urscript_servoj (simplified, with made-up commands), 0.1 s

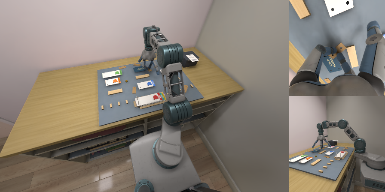R joints 31 -31 34 65 1 80 -117, 668 -87 1015, 0 0 -100, -44 90 0, 7, tips 0 -14 157, 111 0 148, 0 13 158, -112 0 148. Torso joints 582. Base. Head -17 53. Camera 12 142 1545, 57 -17 -80, -29 -96 0
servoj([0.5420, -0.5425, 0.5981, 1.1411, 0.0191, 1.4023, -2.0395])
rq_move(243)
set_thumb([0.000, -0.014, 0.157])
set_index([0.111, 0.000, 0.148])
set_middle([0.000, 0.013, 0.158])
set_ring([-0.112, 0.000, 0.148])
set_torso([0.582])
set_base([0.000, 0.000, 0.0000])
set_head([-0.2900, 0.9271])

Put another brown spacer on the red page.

servoj([0.5859, -0.6459, 0.4392, 1.3680, -0.0021, 1.3338, -1.9017])
rq_move(255)
set_thumb([0.000, -0.011, 0.156])
set_middle([0.000, 0.007, 0.155])
set_ring([-0.112, 0.000, 0.147])
set_base([0.000, 0.000, -0.0002])
